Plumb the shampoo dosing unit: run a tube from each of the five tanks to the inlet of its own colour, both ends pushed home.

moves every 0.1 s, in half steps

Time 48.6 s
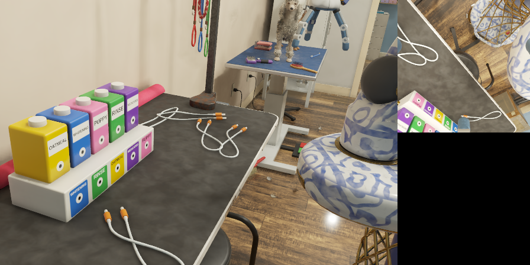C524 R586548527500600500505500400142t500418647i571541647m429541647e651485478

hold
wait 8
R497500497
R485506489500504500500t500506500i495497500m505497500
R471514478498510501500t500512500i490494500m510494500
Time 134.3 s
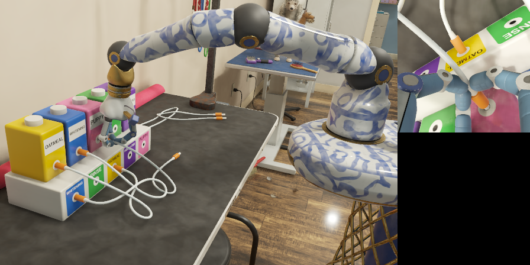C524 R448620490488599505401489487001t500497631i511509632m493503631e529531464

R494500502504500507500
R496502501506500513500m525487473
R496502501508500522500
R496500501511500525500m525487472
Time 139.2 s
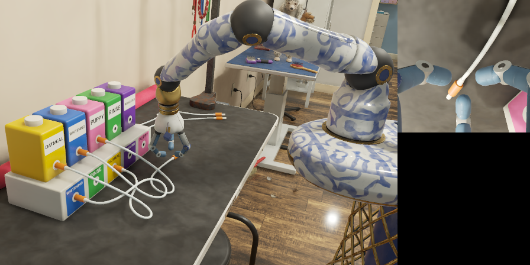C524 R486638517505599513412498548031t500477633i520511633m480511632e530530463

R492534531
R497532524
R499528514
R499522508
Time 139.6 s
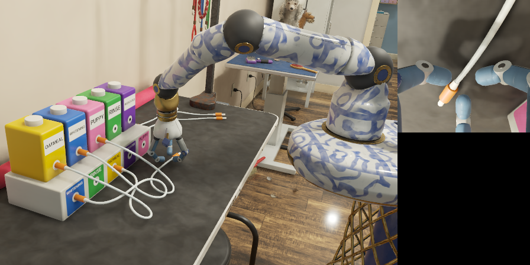C524 R485645522505599513412499547031t500477633i520511633m480511632e527535468

R501518504
R501512502
Ri500501501
hold
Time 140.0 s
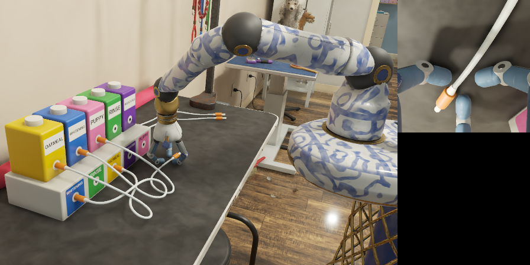C524 R485647523505599513412498547030t500477632i519511631m480511632e527536469

Rt500506500i497499502m504498500
Rt500505500
Rt500504500m504498500
R504506502t500503500i497499501m504498500
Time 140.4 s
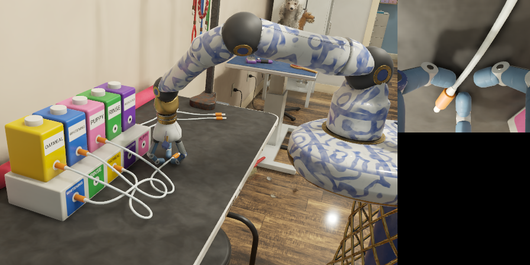C524 R484647523504599513412498547023t500482633i518510631m484509632e527536469

Rt500503500i497498501m504498500
Rt500504500i497498501m504498500
Rt500504500m504498500
Rt500504500i497499502m504497500
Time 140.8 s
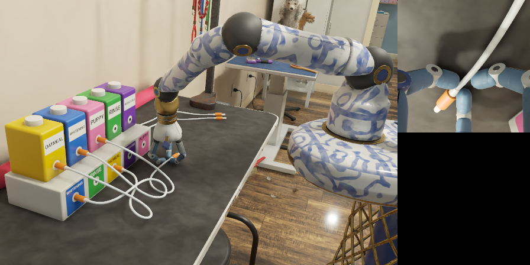C524 R485647523505599513412498547015t500486632i515509631m488507633e527536469

Rt500504500i497499502m504497500
Rt500504500i497498501m504497500
Rt500505500i497498501m505497500
Rt500503500i496498501m505497499
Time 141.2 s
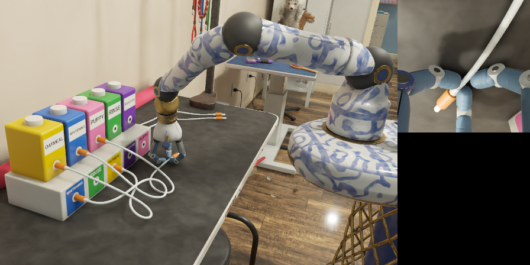C524 R485647523505599513412498547010t500488634i514509633m491506634e527536469

Rt500500499m506496498
Ri496497500m506495498
Ri495497500m506495498
Rm506496498
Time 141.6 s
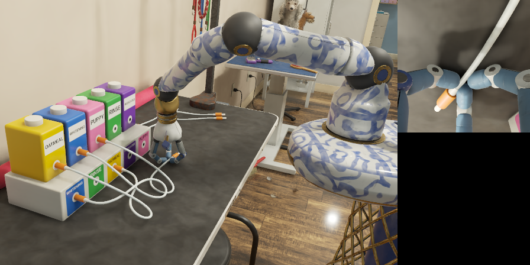C524 R484647523505599513412498547007t500486633i511506633m493505634e527536469

R503508500i495498500m506496498
Rt500501499i495498500m506495498
Ri495497500
hold
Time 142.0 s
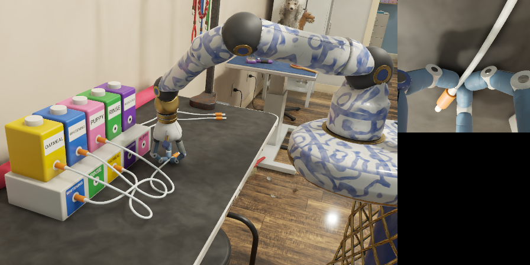C524 R484647523505599513412498547005t500485633i508505633m495504634e527536469

Ri495497499
Ri495497499
Rt500505496i494497495m507495494
Rt500515490i483491484m518489482
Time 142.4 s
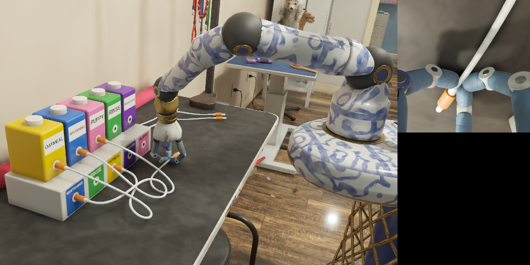C524 R484647523505599513412498547003t500485633i507504633m495504634e527536469

Rt500522483i476486472m526484469
Rt500523481i473484468m528483465
hold
R503506497m527483466
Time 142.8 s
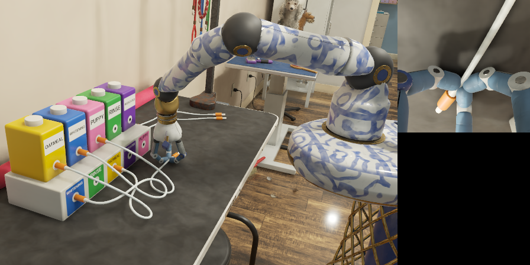C524 R485647523505599513412498547000t500488631i506504632m496503632e527537469

hold
R503508497
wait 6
R502504499
R502494499
R502480499e504492489
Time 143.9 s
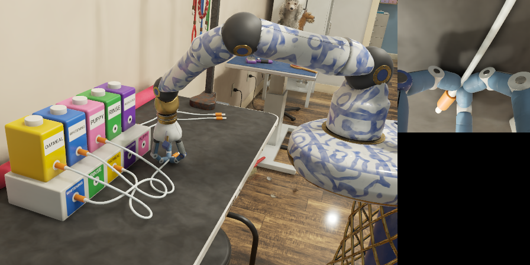C524 R485647523505599513412498547000t500488631i506504632m496503632e527536469

R502464499t500520484i475485471m526484469
R502460499t500517487i478486477m523486475
R500462500t500514490i482489483m520488481
R500472500t500510493i486491488m515490486
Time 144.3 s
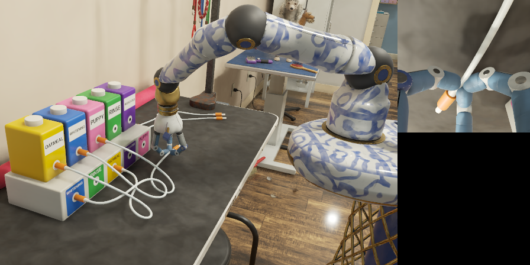C524 R485640523505599513412498547000t500488632i506504632m496503633e528532467

hold
R500498500t500511493
hold
hold
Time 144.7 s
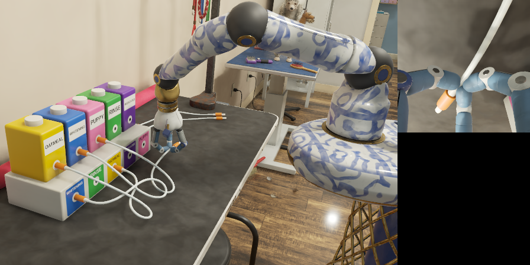C524 R485638523505599513412498547001t500487632i506504632m496503633e529531467

R500498500500490500500
R500498497500478500500
R500498497498466501500
R497496497498456501500
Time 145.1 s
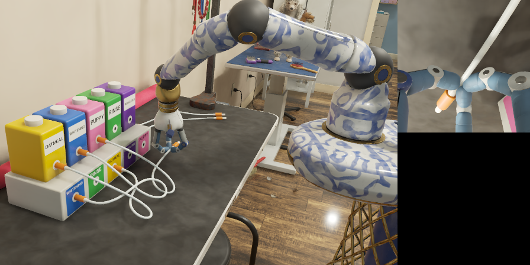C524 R485638523504599514407498538001t500487632i506504632m496503633e529528467

R497496497498450501500
R498496494498446501500t500513491i483490485m518489483e506478508
R498494494498444501500t500516489i480488481m521488479
R498496494500446500500t500518487i478487477m523486475
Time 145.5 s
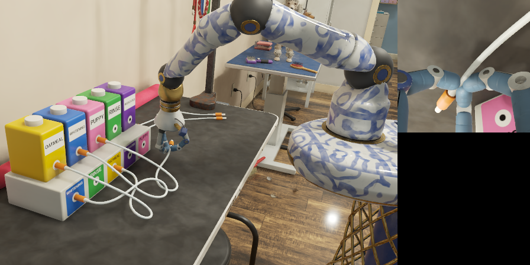C524 R484637521498599513400499495001t500487632i506504632m496503633e530523470

R497496497500446500500t500520484i476486473m525485471
R495498497498444501500t500517487i478487477m523486475
R493500498497446500500t500519485i476485474m525485472
R490502498499444498500t500517487i478487477m523486475
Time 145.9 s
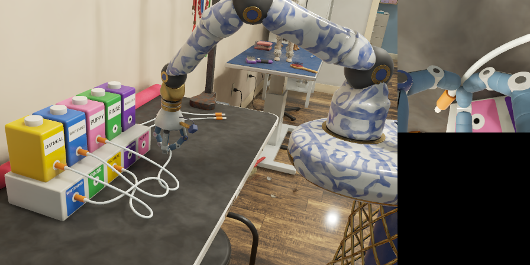C524 R483637521494599511410499456000t500488632i506504632m496503633e532519475

R489504499500444500500i479487478m523486476
R489504499498446501500t500514491i482489484m519489482
R490502501498446501500t500513491i483490485m518489483e502494527
R490502501500446500500t500511493i486491488m516490486
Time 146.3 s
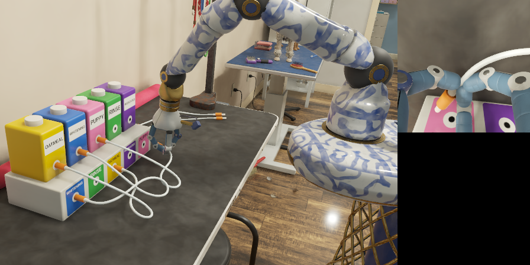C524 R481638520491599507435500424000t500487632i506504632m496503633e532518482

R490504498500452500500
R492504499500460500500
R496502501500472500500
R497500500498482501500
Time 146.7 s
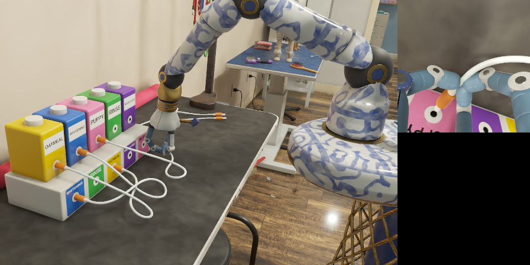C524 R479639520490599505459500409001t500487632i506504633m496503633e532518486

hold
R500500500500498500500
hold
hold
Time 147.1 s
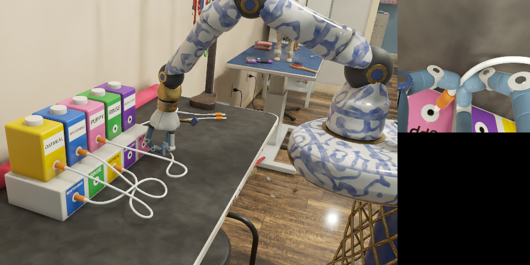C524 R479639520490599504464500407001t500487632i506504633m496503633e532518487

R495498507
R492498512
R491498511
R490498506
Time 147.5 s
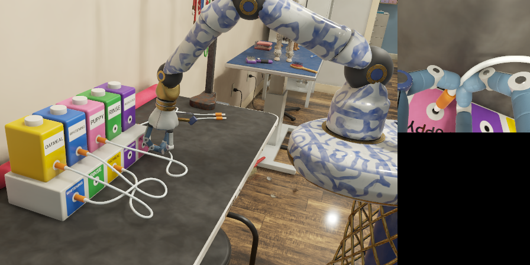C524 R477639522490599504464500407001t500487632i506504633m496503633e532519488

R488498505
R491500505
hold
Rt500513491i484490485m517490483
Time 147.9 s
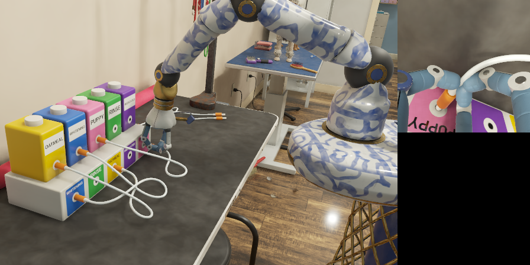C524 R476639522490599504464500407001t500487632i506504633m496503633e531520488

Rt500515489i481489482m520488480
Rt500517487i479487478m522487476
R497500500t500520484i476485473m525485471
R494500502t500522482i474484469m527484467
R492500506501500502500t500522481i473484468m528484465
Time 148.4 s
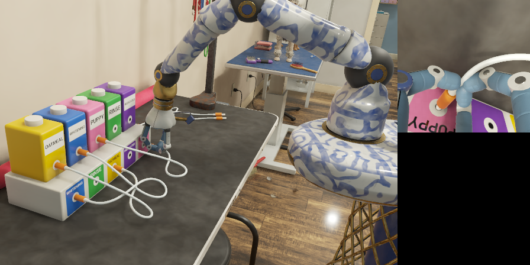C524 R475639523490599504464500407000t500488632i506504632m496503633e531520488

R492500506501500504500
R493500504504500507500
R496502501506500516500m528483465
R496500501508500522500t500522481
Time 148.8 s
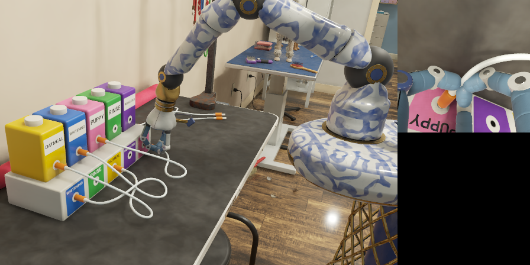C524 R474639523482598507464500407000t500488632i506504632m496503633e532518489

R494498502509500526500
R494498502509500523500
R493498504508500519500
R488498505505500512500
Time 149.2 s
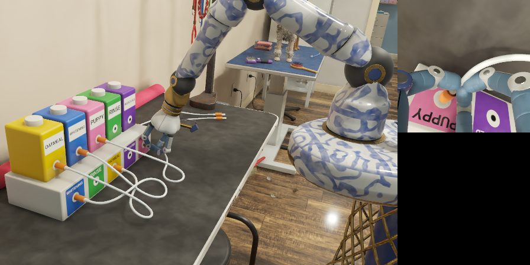C524 R474639523468594513464500407000t500488632i506505632m496503633e535513494

R484500506
R479500510
R477500509
R477500509
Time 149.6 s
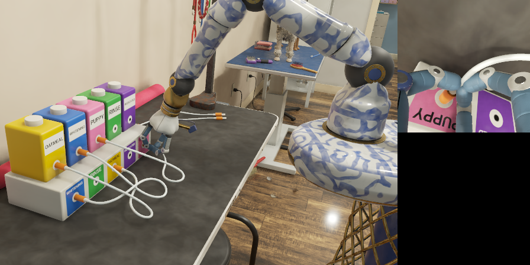C524 R472640524468594513464500407000t500488632i506504632m496503633e535514495

R481500508
hold
hold
R482498507501498502500
hold
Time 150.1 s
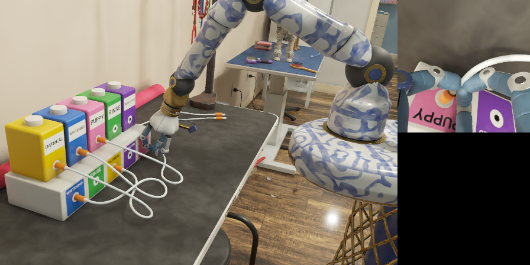C524 R472640524467594513464500407000t500488632i506504632m496503633e534515495

Rt500522482m528483466
R493498504t500516487i480487478m520488476
R502498499t500504496i495496493m504497492
R504500499t500495500i508504499m490505499
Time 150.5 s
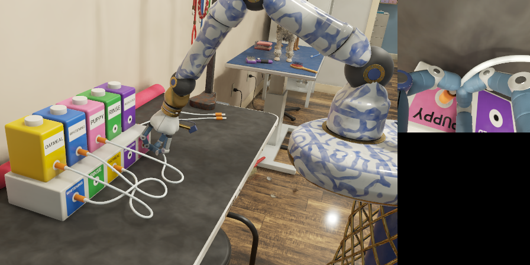C524 R473640524467593513464500407001t500488631i506505632m496503632e535514496

Rt500494501i510505501m488506500
R504500499t500494502i512505503m488506502
R507500496500500500500i510503502m494503501
R507500496t500499501i507502502m498501501
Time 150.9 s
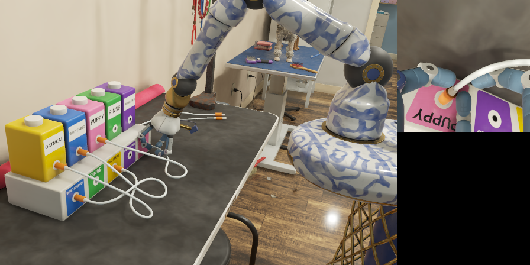C524 R474640524467593513464500407022t500481633i516510632m484509632e535513497

R507496496t500501500m501500500
R506480498500506500500
R504460499499514498500i501500500
R502434499497520497500i500499500e513468429
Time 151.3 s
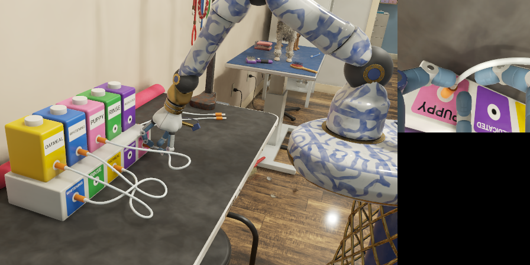C524 R475637523467593514461500408023t500482633i520511633m484509632e537510493

R502412499497526497500i497499499
R503398497497528497500i496499499
R511396501499528496500t500496499i500501499m497502500
R531428518499524496500t500495500i502502500m496502500
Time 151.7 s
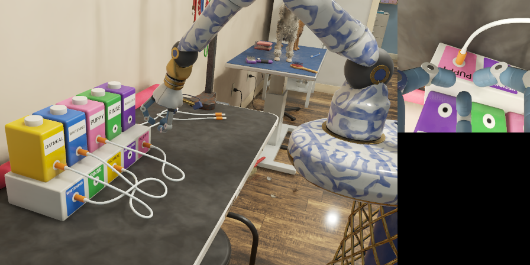C524 R476615523471594518443498418022t500481633i517510633m484510632e543501477

R549462540499522498500t500496500
R551486567496540498500
R545496585493560495500e480522498
R539502590492570496500e467536499
